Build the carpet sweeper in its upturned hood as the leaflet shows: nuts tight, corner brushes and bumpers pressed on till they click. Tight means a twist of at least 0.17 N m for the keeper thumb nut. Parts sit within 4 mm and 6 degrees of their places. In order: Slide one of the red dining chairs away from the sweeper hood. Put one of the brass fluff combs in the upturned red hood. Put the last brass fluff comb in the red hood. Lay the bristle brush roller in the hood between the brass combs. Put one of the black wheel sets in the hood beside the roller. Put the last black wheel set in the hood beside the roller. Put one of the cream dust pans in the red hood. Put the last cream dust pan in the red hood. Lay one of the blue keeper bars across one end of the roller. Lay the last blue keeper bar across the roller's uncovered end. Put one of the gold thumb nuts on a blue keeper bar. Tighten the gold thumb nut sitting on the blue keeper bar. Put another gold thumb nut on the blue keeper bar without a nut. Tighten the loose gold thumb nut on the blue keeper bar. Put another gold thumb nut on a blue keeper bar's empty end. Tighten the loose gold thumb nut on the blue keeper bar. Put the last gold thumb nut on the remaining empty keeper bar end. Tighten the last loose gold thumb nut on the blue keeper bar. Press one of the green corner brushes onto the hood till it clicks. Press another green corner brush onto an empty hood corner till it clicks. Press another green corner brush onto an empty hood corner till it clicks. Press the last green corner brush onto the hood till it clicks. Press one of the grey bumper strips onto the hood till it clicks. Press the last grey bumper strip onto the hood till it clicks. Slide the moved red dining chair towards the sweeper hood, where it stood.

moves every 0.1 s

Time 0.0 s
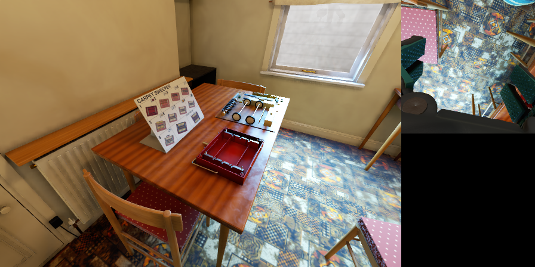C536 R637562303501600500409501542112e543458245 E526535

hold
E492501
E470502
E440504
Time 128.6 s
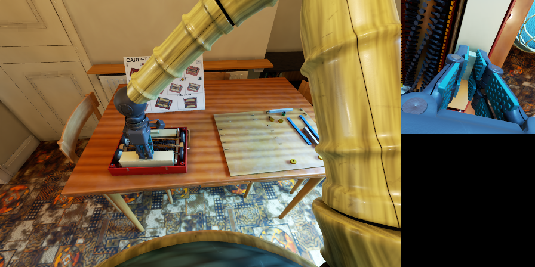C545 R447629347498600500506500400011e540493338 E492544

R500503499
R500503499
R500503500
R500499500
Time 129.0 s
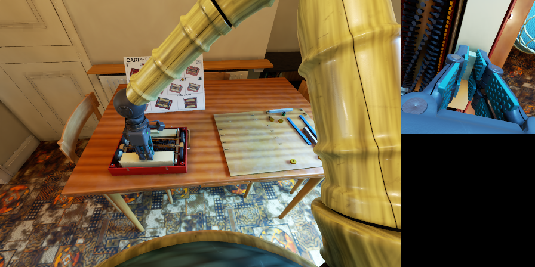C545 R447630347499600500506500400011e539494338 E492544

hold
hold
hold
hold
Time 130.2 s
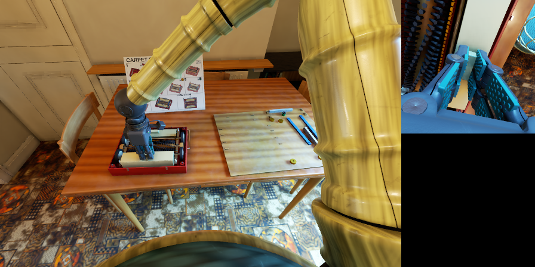C545 R447630347499600500507500400011e539494338 E492544

R500505500
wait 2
R500503500
R500502499
hold
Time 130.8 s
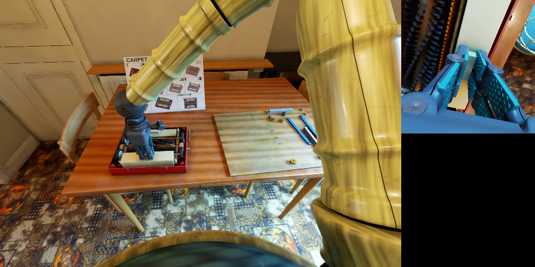C545 R447630347499600500507500400011e539493338 E492544

hold
R500503499
hold
hold
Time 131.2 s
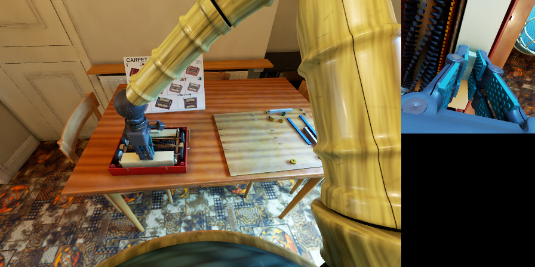C545 R447630347499600501507501400011e539493338 E492544

R500501499
R500499499
R500498498499501502500
hold
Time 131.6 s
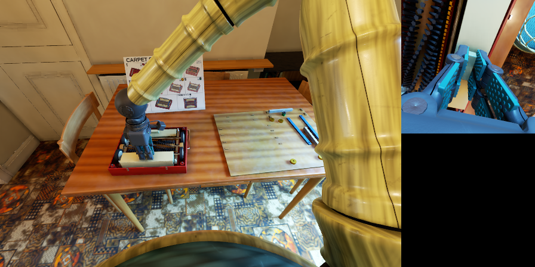C545 R447629347497600500507500400011e540493338 E492544

R500499499500501500500
hold
hold
R500500500
R500501500
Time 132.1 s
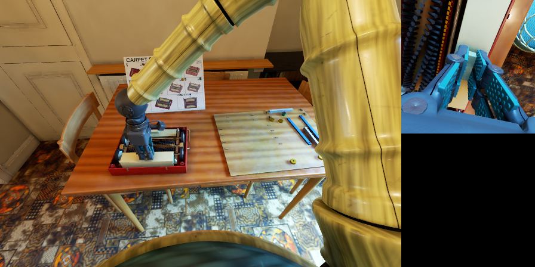C545 R447629347498600500506500400011e540493338 E492544

R500502500
R500503500
R500503500
R500503499
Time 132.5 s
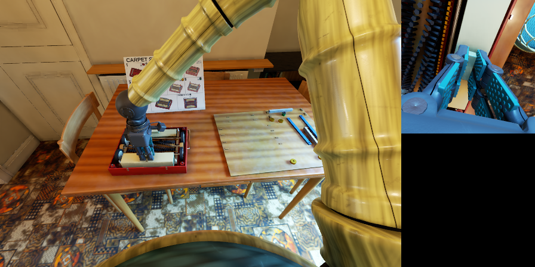C545 R447631347498600500506500400011e539494338 E492544

hold
hold
hold
R500503500
R499506500
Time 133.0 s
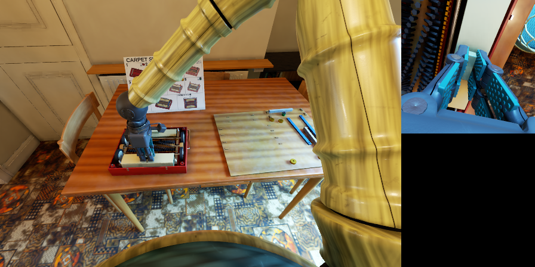C545 R447632347498600500506500400011e539494338 E492544

R499508500
R500507500
R500506500
R500506500
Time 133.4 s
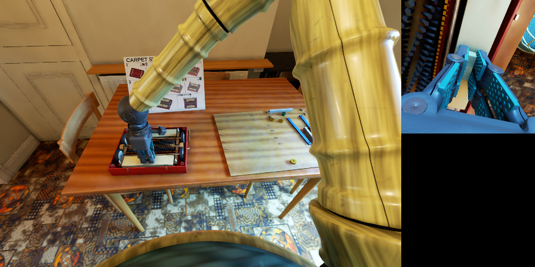C545 R447635347498600500506500400011e537495339 E492544

R500505500
R500504500
hold
hold
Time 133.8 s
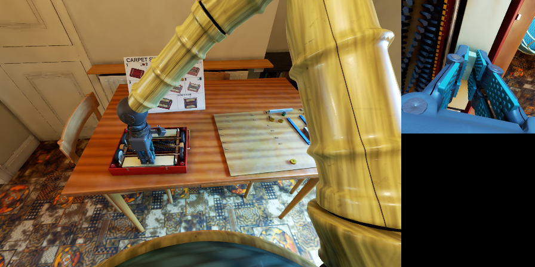C545 R447636347499600500506500400011e535496339 E492544

hold
R500500500500500500500
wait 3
R500500500500500500511
hold
hold
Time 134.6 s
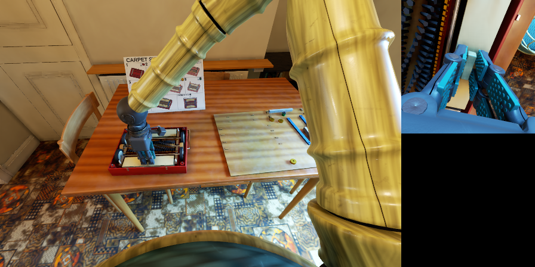C545 R447636347499600500506500400022e535496339 E492544

hold
R500498500500500501500
R500492500500500502500
R501483500500502501500
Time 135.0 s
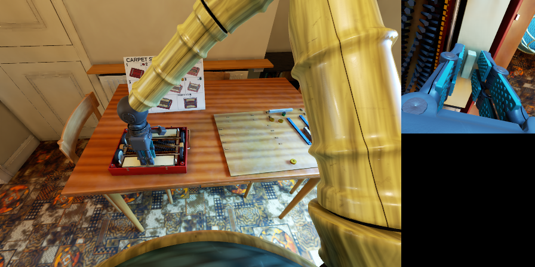C545 R447635346498600500506500400022e537495339 E492544

R504473501500504500500
R510469504500506500500
R524474510499510500500e532487491
R537483516499511500503e539491494
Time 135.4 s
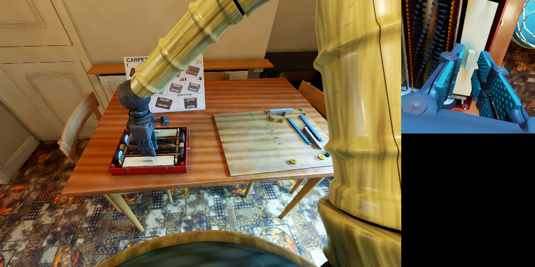C545 R453623349498600500496500400023e546489335 E492544

R545493520500510500500e540494495
R548499522500510499500e539497495
R548502521500510499500e537499495
R548502522500511499500
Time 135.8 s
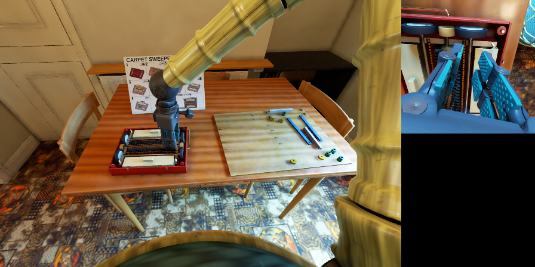C545 R473621358498600500480500402026e564487332 E492544

R549502522500511499500
R548502521500511499500
R548502521500511499503e535503494
R548503522500510499500
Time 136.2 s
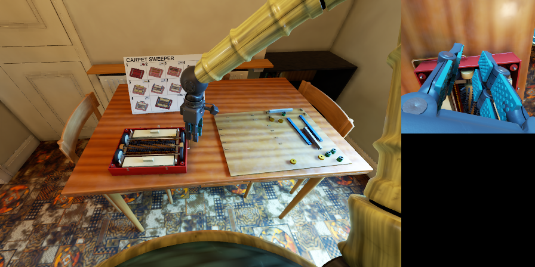C545 R494622368498600500464499407028e580487330 E492544

R549503522500510499500
R548502522500511499500
R548501522500511499500e531505491
R548502522500510499500e531507492
